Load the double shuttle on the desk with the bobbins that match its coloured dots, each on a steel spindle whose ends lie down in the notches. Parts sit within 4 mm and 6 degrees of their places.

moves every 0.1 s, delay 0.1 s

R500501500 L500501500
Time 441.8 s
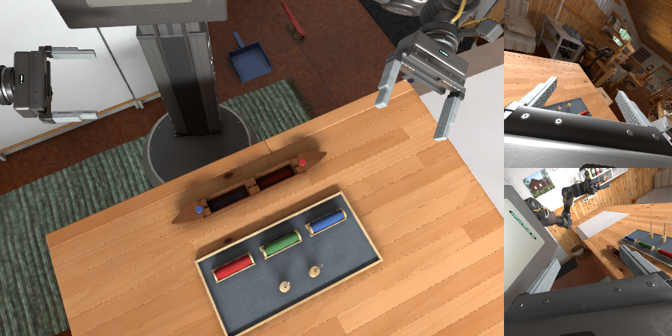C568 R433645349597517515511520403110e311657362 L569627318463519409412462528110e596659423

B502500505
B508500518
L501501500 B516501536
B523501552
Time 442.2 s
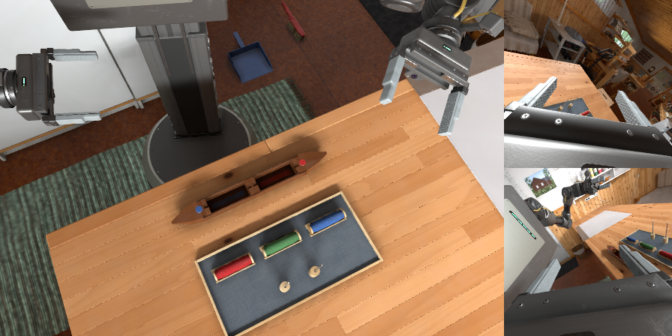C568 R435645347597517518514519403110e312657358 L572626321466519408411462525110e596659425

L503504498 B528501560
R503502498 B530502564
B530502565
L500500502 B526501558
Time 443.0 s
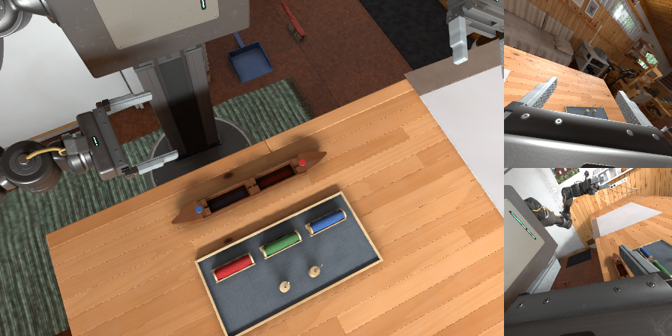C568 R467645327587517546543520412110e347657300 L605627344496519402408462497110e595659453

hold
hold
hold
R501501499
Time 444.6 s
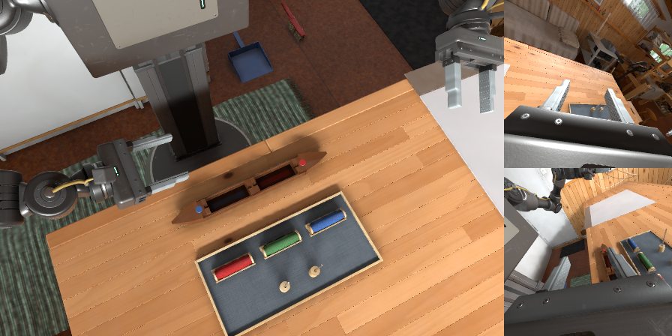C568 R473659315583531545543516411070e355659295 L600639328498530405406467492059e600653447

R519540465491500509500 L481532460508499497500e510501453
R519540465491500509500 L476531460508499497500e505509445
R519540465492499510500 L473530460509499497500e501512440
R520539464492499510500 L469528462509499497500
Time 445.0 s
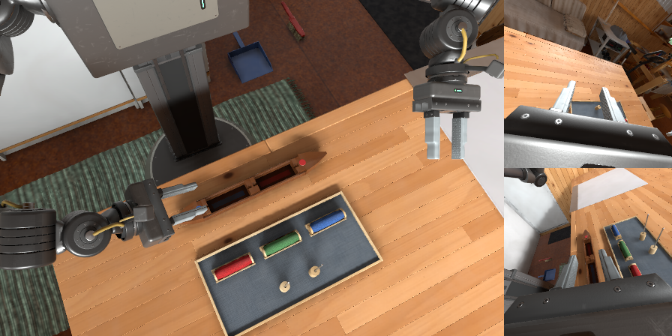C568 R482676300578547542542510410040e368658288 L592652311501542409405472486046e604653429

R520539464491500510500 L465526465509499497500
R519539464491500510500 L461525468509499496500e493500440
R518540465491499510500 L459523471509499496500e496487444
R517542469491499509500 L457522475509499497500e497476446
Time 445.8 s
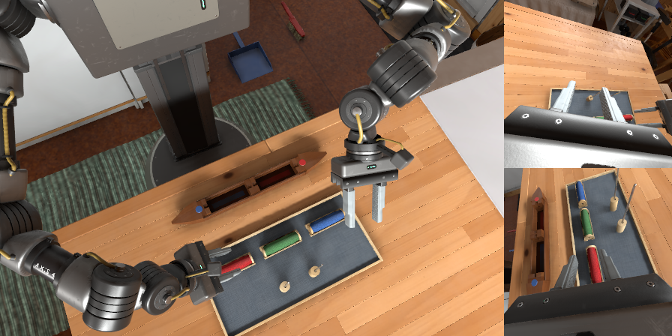C568 R496711276560574530544501410040e398655281 L556672288509564424403486478046e598647380

R502521501497501502500 L455524490513499496500e469443438
R501510501 L475530484512499496500e472456456
R501504501 L494533478510499496500e479473472
L504528481507500498500e487483485
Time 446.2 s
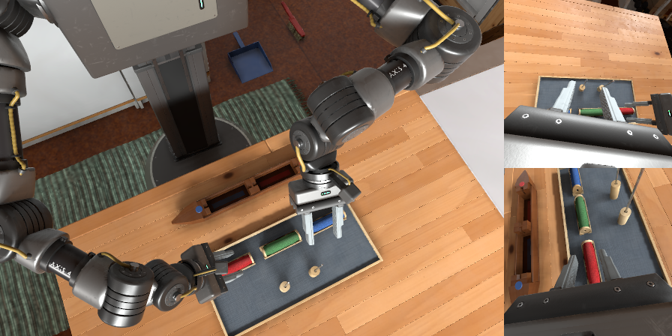C568 R496719276558577528543500410040e402658283 L541682282515575436403497475046e587628355

L505517488504500500500
L502508495502500500500
L500504499
hold
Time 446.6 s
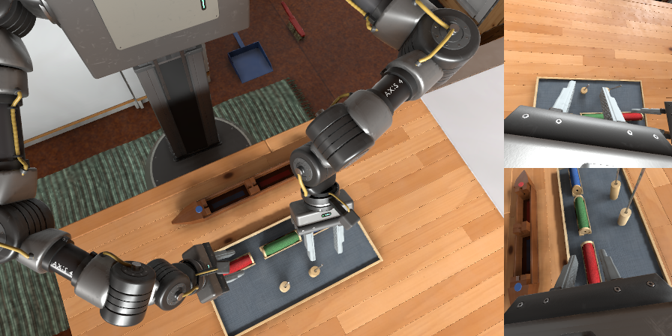C568 R497719277558577527543500410040e402658283 L543688277516578440403500474046e583624351

hold
hold
hold
hold
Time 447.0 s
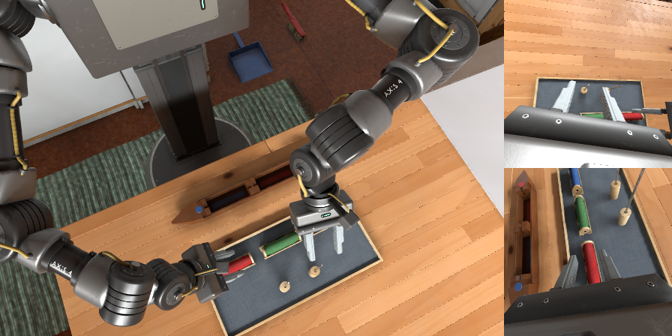C568 R497719276558577527543500410040e402658283 L543688277516578440403500474046e583624351

hold
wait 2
R500502500 L500502500
hold
R500502500
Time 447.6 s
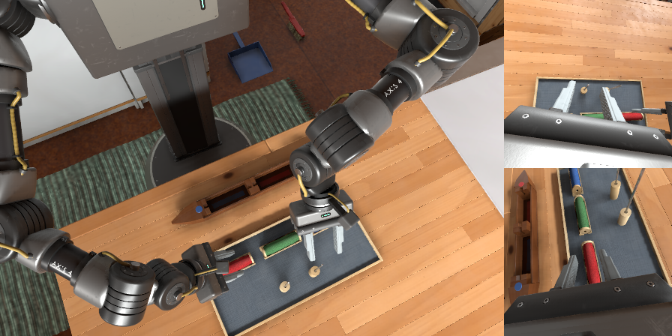C568 R497719277558577527543500410040e402659283 L543689277516578440403500474046e583625351

hold
hold
R500505500500500500497 L500506497500500500472
R500509499500500500497 L501512494
R499513499 L501518490
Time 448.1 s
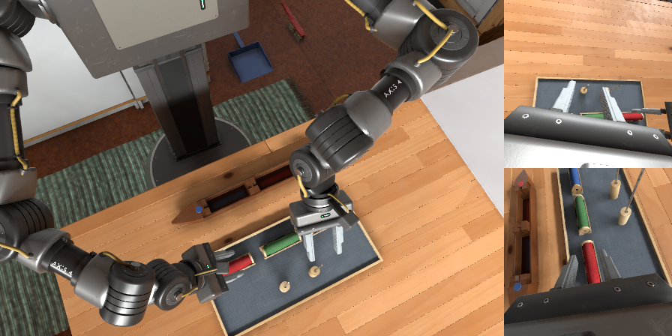C568 R497720276558577527543500410040e402659283 L543689276516578440403500474046e582625351

R499514500 L501520489
R499512500 L501517491500501500500
R500509500 L501512494
R500508500 L501510496
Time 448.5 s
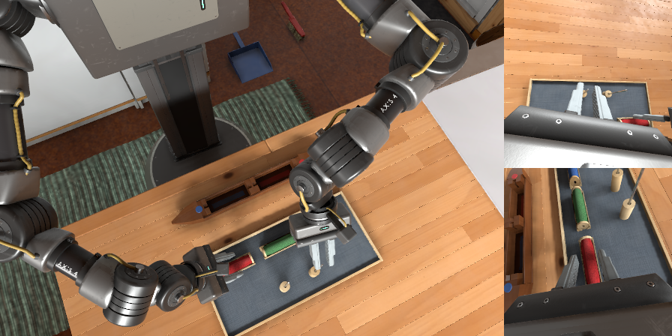C568 R497725276558577528543500410037e402661284 L543696272516579440403500475018e581630350

R500507500 L500508497
R500504500 L500505498
hold
hold
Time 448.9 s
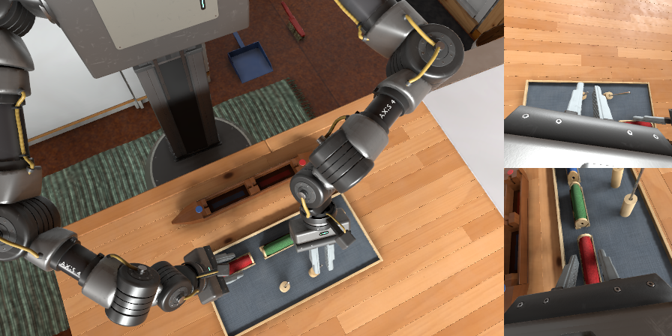C568 R497727276558577527543500410037e403662284 L543700271516578440403500475018e581632350

R500501500500500500463 L500501501500500500482
hold
hold
hold
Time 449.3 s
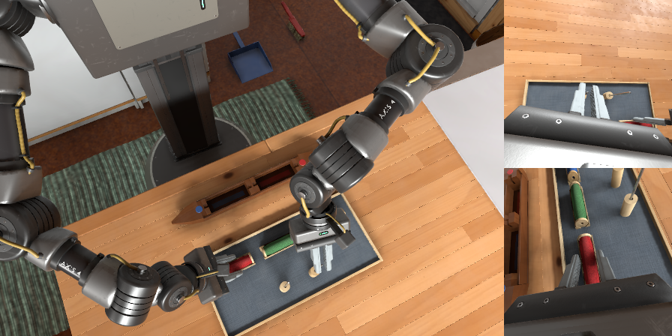C568 R497727276558577527543500410025e403662284 L543700271516578440403500475005e581632350

hold
hold
hold
hold
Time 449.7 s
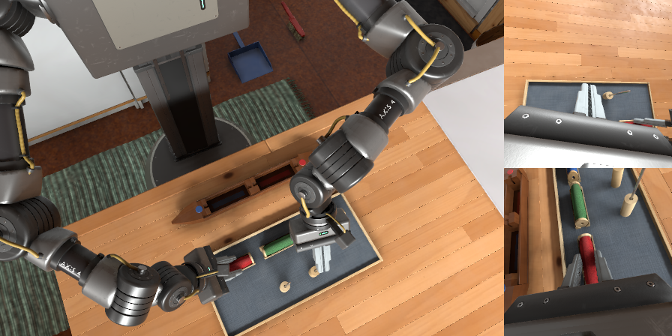C568 R497727276558577527543500410024e403662284 L543700271516578440403500475003e581632350

R500495500 L500495500
R500488500 L500487500
R499476502 L500477500
R497467506 L499471501500500501500
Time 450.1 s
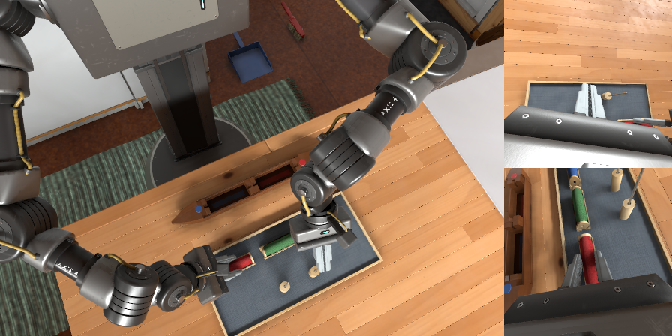C568 R497723276558577527543500410024e402661284 L544696271516578440403500475003e581630350

R491465518 L498474504499500503500
R485470530 L497481508498499506500
R483475535 L496491512496499511500
R485480532 L495499514494498515500
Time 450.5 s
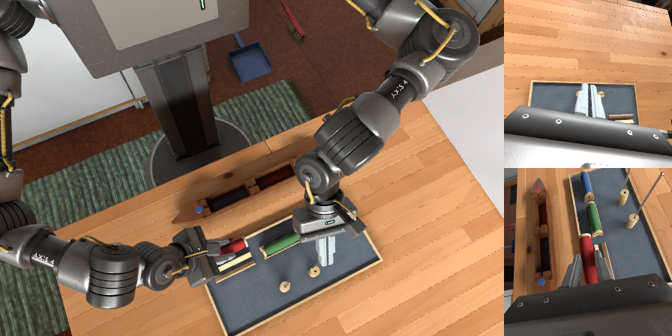C568 R492709285558577527543499410024e395657282 L542685273511578438404493474003e583625352

R489487524 L495505515493498518500
R494493515 L495506516493499518500
R497498507 L494507517493499518500
L494506517493499517500
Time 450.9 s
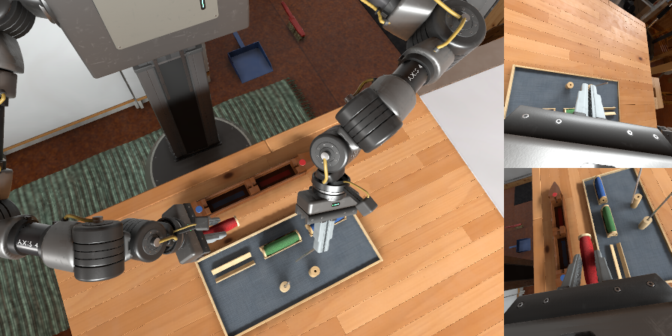C568 R488704294558577527543499410024e388657283 L540687280494572431409467474003e593632364

L494505516493499517500e516518538
R500501500500500501500 L494505517493498518500
L494505517493498518500
L495505517493498517500
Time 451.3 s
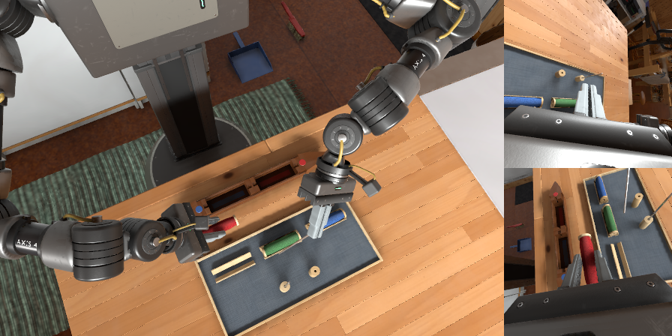C568 R488703294557577527543500410024e388657283 L538689287478562425422443475003e600641380

L495505517493499517500
L494504517493499518500
L494504517493498518500
L495504517493498517500
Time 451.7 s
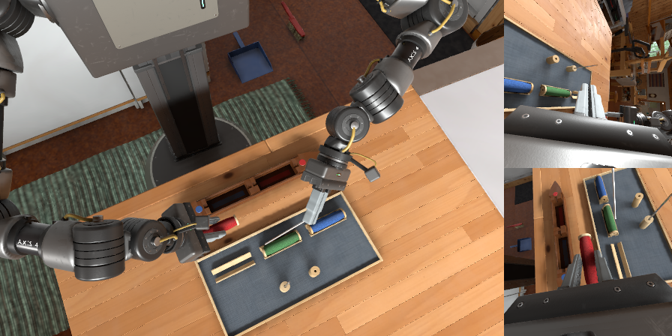C568 R488703294557577527543500410024e388657283 L535690294466547419440423480003e602651396

L496504518493498517500
L495505518493498517500
L495505517493498517500
L496504517493499517500
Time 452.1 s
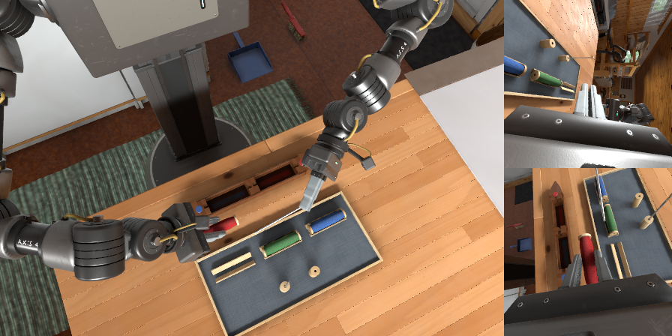C568 R488703294557577527543500410024e388657283 L534691302459530414462409487003e601658409

L496504517493499517500
L496504517494498517500
L496504517494498516500e493512515
L497503515494498514500
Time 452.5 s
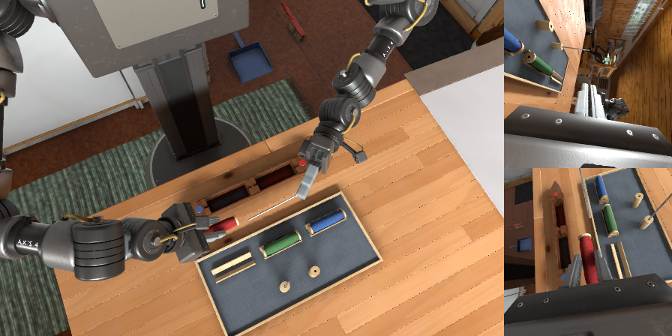C568 R488703294557577527543500410024e388657283 L532692309456511411486401495003e598665419

L498503510496499511500
L499502506498499507500
L499502503499500503500
L500501501499500501500
